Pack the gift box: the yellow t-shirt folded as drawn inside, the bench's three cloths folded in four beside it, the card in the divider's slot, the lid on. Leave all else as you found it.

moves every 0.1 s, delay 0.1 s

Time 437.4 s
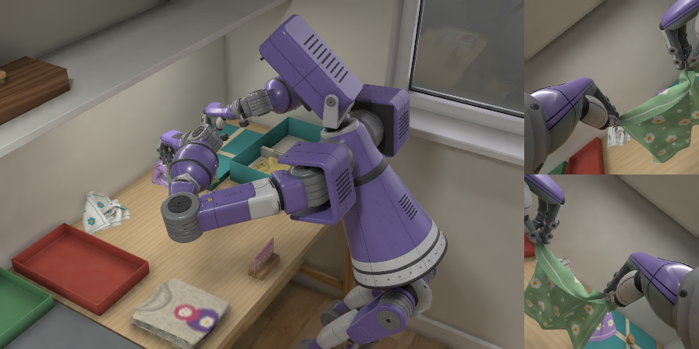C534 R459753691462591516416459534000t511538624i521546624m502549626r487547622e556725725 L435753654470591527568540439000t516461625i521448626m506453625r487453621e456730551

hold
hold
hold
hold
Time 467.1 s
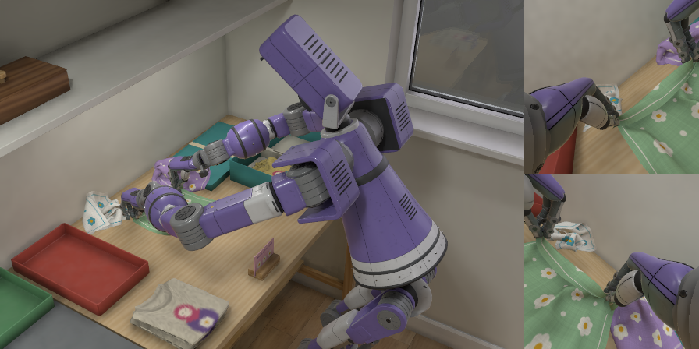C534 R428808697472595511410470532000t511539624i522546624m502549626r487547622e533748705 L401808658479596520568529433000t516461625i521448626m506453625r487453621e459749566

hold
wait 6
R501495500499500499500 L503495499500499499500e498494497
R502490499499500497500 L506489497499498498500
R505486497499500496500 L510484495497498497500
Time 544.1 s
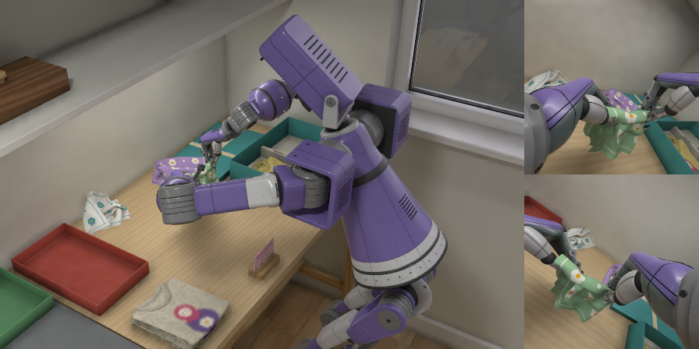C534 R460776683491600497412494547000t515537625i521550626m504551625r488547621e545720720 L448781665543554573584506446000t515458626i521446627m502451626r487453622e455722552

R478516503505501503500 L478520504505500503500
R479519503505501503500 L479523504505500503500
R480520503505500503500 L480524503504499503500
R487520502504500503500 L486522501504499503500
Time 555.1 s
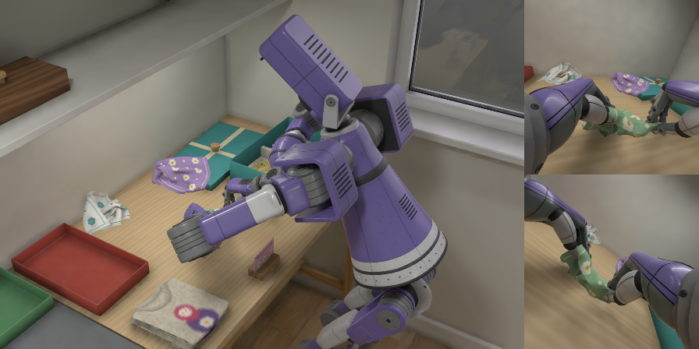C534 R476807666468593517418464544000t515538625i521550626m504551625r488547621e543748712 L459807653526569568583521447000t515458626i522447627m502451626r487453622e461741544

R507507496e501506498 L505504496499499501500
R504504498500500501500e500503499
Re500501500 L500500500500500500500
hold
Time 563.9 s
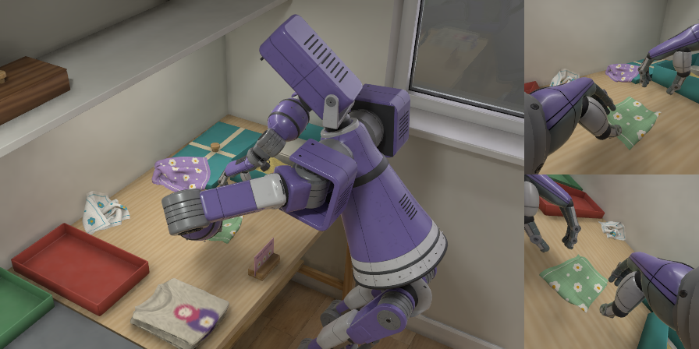C534 R482796669497600501402497518048t515515624i521578625m504578625r487578622e551727723 L465799635528585545570514430031t515476624i521430625m504430626r487430621e460716538

L535482518509517494500e500510500
L537481514508519494500e501512499
L538484509506521495500e501513498
L537488503502522497500
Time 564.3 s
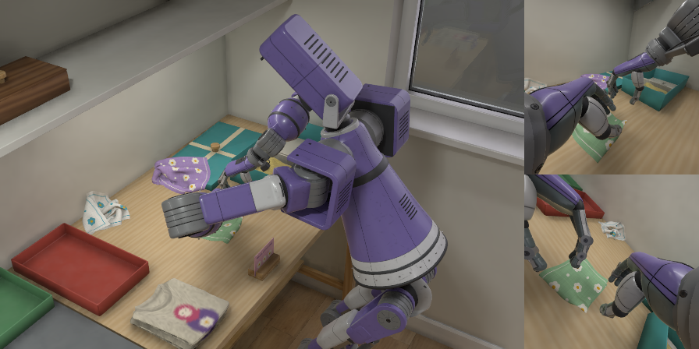C534 R481796669497600501402497518048t515515624i521578625m504578625r487578622e551727723 L482790643548575545550519415031t515476624i521430625m504430626r487430621e459719539

L534492499499521499500e501513498
L528498494496519502500e503517497
L518505491492516505500e503517497
L507509490490512509500e502513498
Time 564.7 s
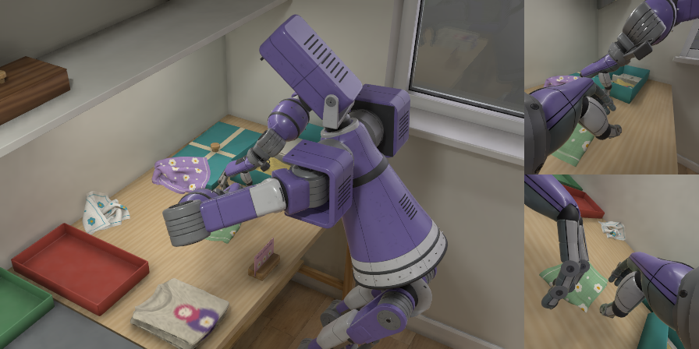C534 R481796669497600501402497518048t515515624i521578625m504578625r487578622e551727723 L495788641558577527523516404031t515476624i521430625m504430626r487430621e460725538

L496513490488508512500e502513498
L484514491488502515500e503513497
L474513492488497517500e504513497
L466511494489492518500e503510497
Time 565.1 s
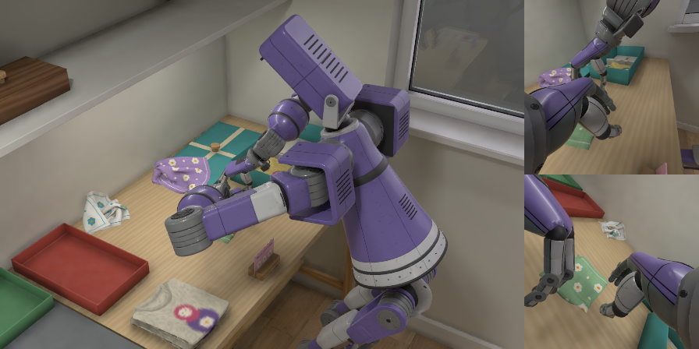C534 R482796669497600501402497518048t515515624i521578625m504578625r487578622e551727723 L492794636545589509514503401031t515476624i521430625m504430626r487430621e461730538

L460507496491488519500e503509498
L458503497493486518500e503508498
L459498497495485517500e503507498
L462495497497485516500e503507498
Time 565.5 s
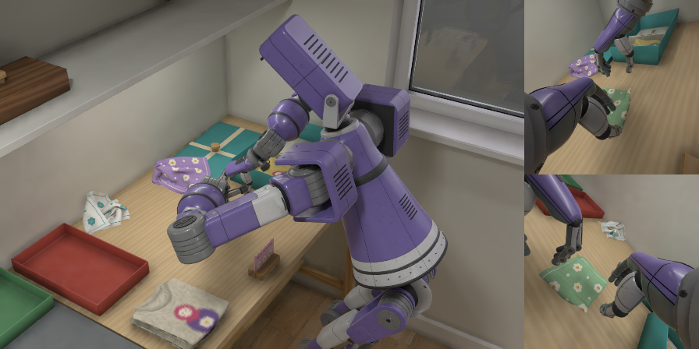C534 R481796669497600501402497518048t515515624i521578625m504578625r487578622e551727723 L474797634520598502531496405031t515476624i521430625m504430626r487430621e462734536

L465493498499486514500e502506498
L472493498500488511500e502505498
L479494498500490508500
L487496498500494505500
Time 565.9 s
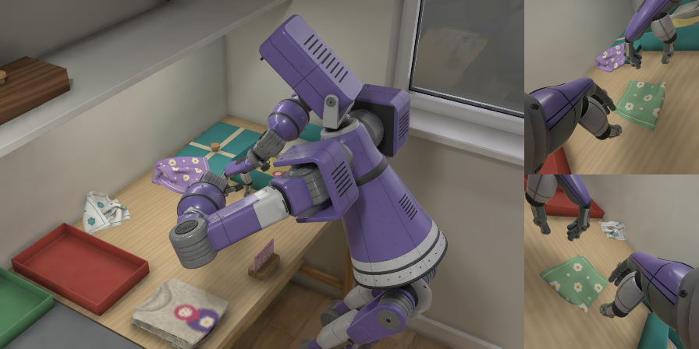C534 R481796669497600501402497518048t515515624i521578625m504578625r487578622e551727723 L460794633502600503550501413031t515476624i521430625m504430626r487430621e463737535

L494498499500497503500
L498500500
hold
hold
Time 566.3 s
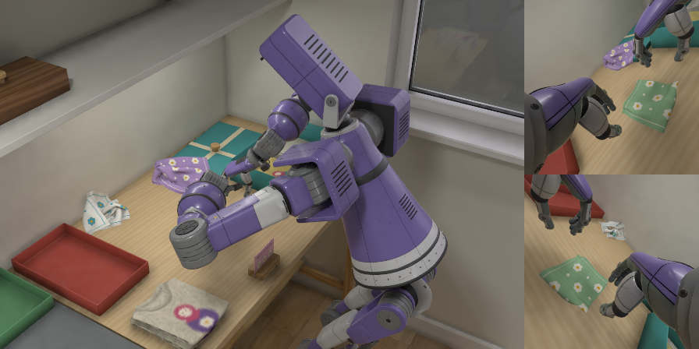C534 R482796669497600501402497518048t515515624i521578625m504578625r487578622e551727723 L457793632498600503553503415031t515476624i521430625m504430626r487430621e463737535

L501500500i500499500r500499500
R499501499 L504502502t500506500i500494500m500494500r500493500
R498503498499499500500 L506504505t500509500i500491500m500491500r500491500
R497505498 L509507507i500493500
R496506497500499500500 L511509509t500504500
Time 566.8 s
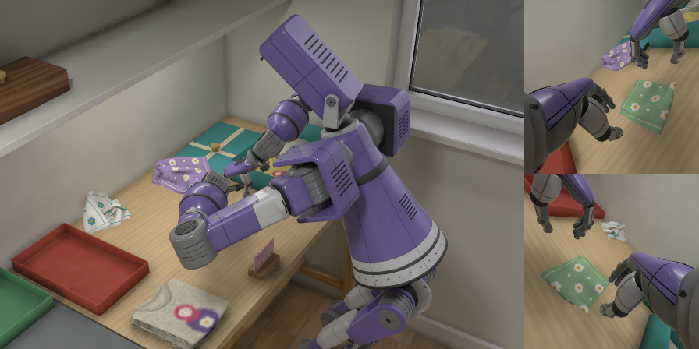C534 R481797668497600500402497517048t515515624i521578625m504578625r487578622e551727722 L459794634498600503553503415044t515482624i521424625m504423626r487423621e463738536

R495508496500498500500 L513511509
R496509496 L512512509
R496510496500498500500 L511512508
R496510496 L511513508
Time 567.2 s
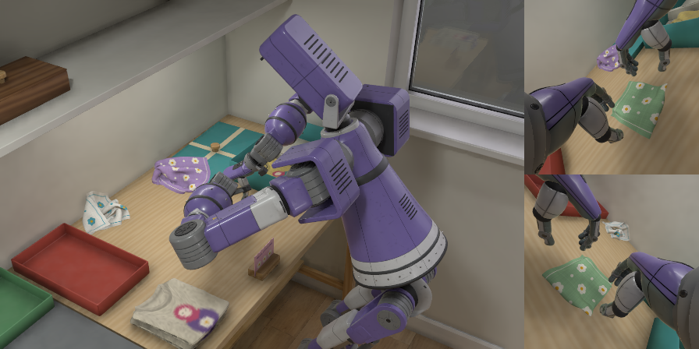C534 R479800667497600500401497515048t515515624i521578625m504578625r487578622e549729721 L464799638498600503553503415048t515485624i521422625m504421626r487421621e462742541

R497511496500499499500 L510513507500499499500
R497512496500499499500 L510514506
R497513496500499500500 L509514506
R497514496e495507496 L509514506
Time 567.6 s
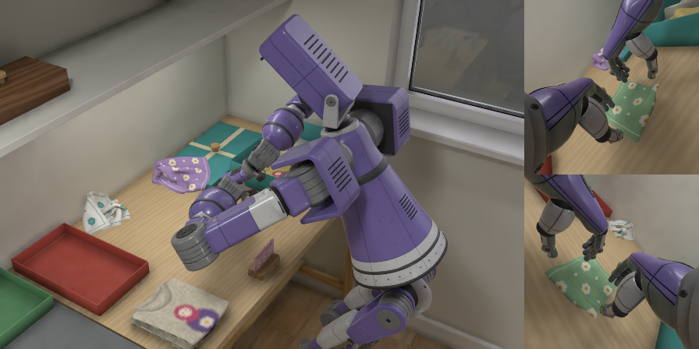C534 R478805665498600500401498513048t515515624i521578625m504578625r487578622e547732720 L468805640499600502554503416048t515485624i521422625m504421626r487421621e463747545

R498512496 L506511504
R498508497 L504508502
L502504501
hold
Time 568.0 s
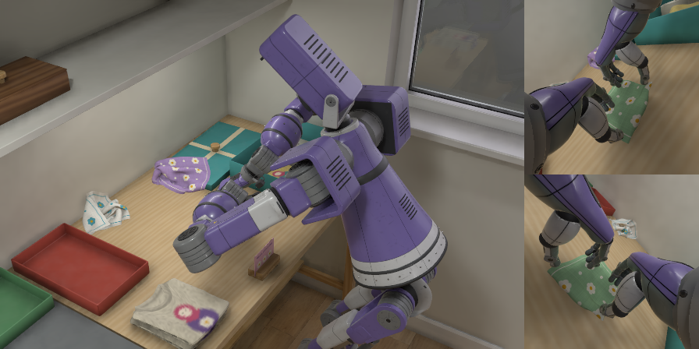C534 R477809664498600500401498513048t515515624i521578625m504578625r487578622e545735718 L470809642499600503554503416048t515485624i521422625m504421626r487421621e464751547

hold
hold
R500502500 L500502500
R500504500 L500504500
R500507500 L500507500
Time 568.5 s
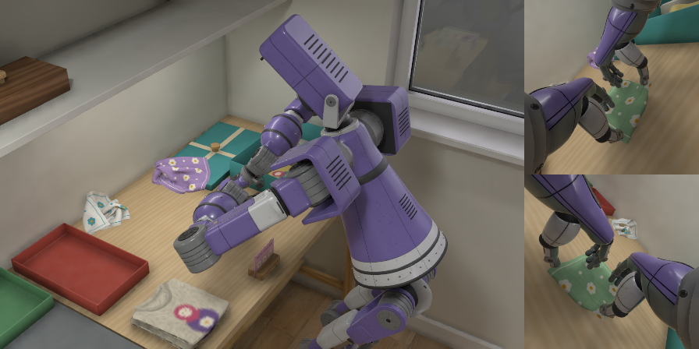C534 R477810664498600500401498513048t515515624i521578625m504578625r487578622e545735718 L471810642499600503554503416048t515485624i521422625m504421626r487421621e464751547

R500508500500499500500 L500508500
R500509500 L500509500
R500509500 L500509500
R500510500 L500509500
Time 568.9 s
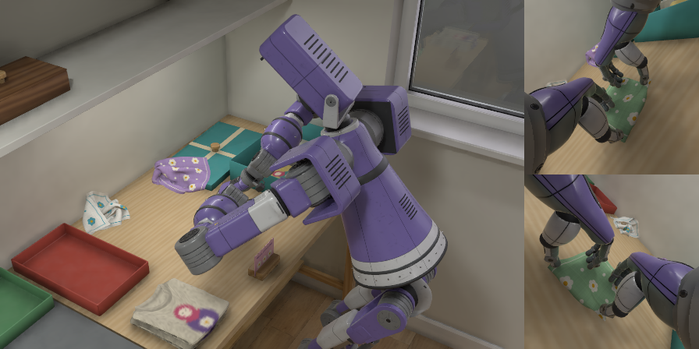C534 R477813664498600500401498512048t515515624i521578625m504578625r487578622e545737718 L470813642499600503554503416048t515485624i521422625m504421626r487421621e464753548

R500509500 L500509500
R500507500 L500508500
R500504500 L500505500
R500502500
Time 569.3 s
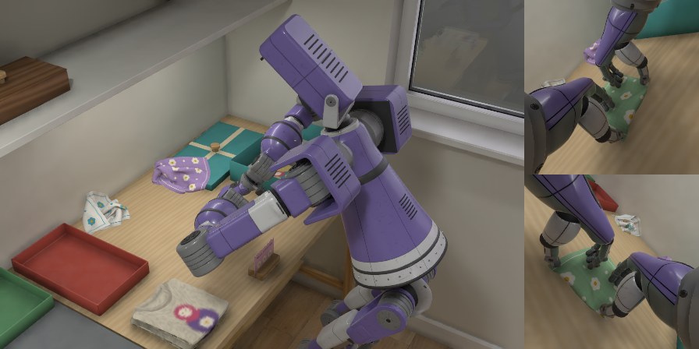C534 R477816664498600500401498512048t515515624i521578625m504578625r487578622e545740717 L470816642499600503554503416048t515485624i521422625m504421626r487421621e465754548

hold
R500502500 L500502499
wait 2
Lm500500499
hold
Rt500505500i500495500m500495500r500494500 Lt500494500i500505500m500505500r500505500
L500502500t500495500m500504501
R500502500499500500500t500505500i500495500r500494500 Lt500495500i500505500m500504501r500505500
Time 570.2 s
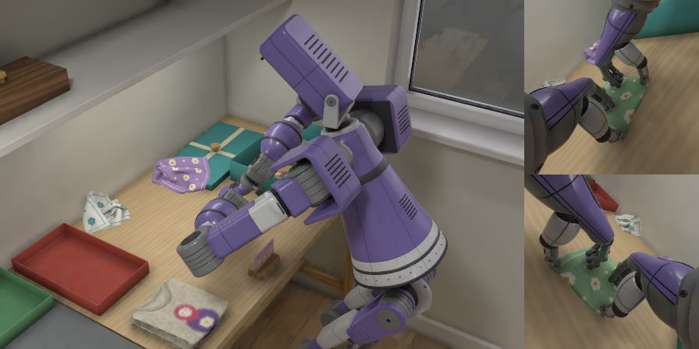C534 R477816664498600500401498512047t515515624i521577625m504577625r487577622e545740717 L470816642499600503554503416046t515484624i521422625m504422625r487422621e465755548

Rt500505500i500495500m500496500r500494500 L500502500500500499500t500496500i500505500m500505500r500505500
R499502501499500501500i500495500m500496500r500494500 L500502500t500496500i500505500m500505500r500505500
Rt501504500i500495500m500496500r500494500 L499502500500501499500t500496500i500505500m500505500r500505500
R499502500499500500500t501505500i500495500m500496500r500494500 L499502500500501499500t500496500i500505500m500505500r500505500
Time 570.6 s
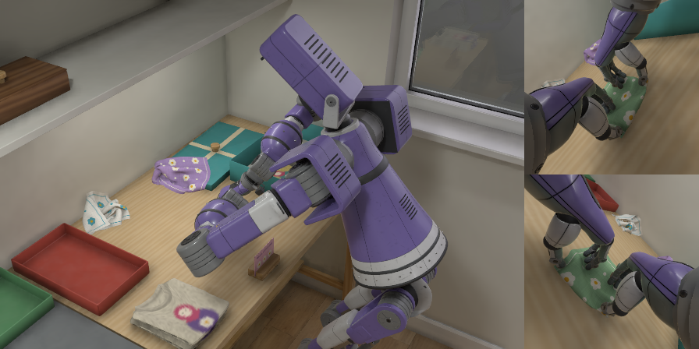C534 R477816664498600499401498512037t514519624i521570625m504571625r487569622e545740717 L470816642499600503554503416035t515478624i521428625m504428625r487429621e465755548

Ri500495500m500496500r500494500 Lt500496500i500505500m500505500r500504500
R499502500499500501500t500505500i500494500m500496500r500494500 L500502500500500499500t500496500i500506500m500505500r500504500
Rt500506500i500494500m500496500r500494499 Lt500495500i500506500m500505500r500504500
R500502500499499500500i500494500m500496500r500494499 L499502500500500499500t500495500i500506500m500505500r500504500
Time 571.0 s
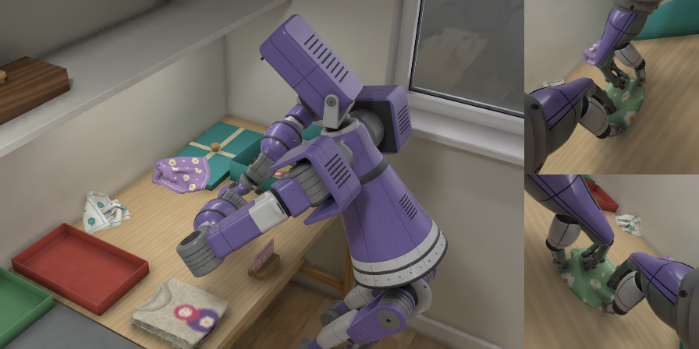C534 R476816663498600498401498512029t515522624i521564626m504566625r487561622e546740717 L470816643500600504553503415025t515474625i521434626m504434625r487435621e465754547

Rt500506500i500494500m500496500r500494500 Lt500495500i500506500m500505500r500505500
R499502501t501506500i500493500m500496501 L499502499500500499500t500495500i500507500m500505501r500505500
R499502501499500501500t501507499i500493499m500496500r500495500 Lt500495500i500507499m500505500r500505500e498496500
Rt500507500i500492499m500495500r500494500 L499503499500500498500t500494500i500508499m500505500r500505500
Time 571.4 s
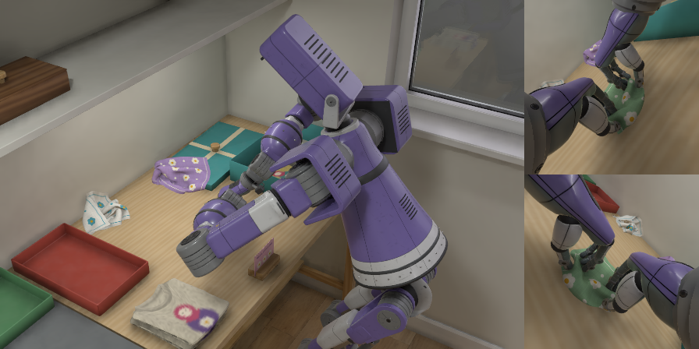C534 R476816663498600496401498511019t515526625i521558626m504561625r487554622e546740717 L470816643501600505553504415014t515469625i521439626m504440625r487440621e465754547

Rt500507500i500492499m500494500r500494500 L499503500t500494499i500508499m500506499r500505500
R500503501499500500500t500504500 Lt500494500m500505500r500505500
R499503501t500502499i499492498m500494500 Lt500494500i500508499m500505500r500505500
Ri499496499m500494500 L500503499500501499500t501493499i500503499m500505500r500505500
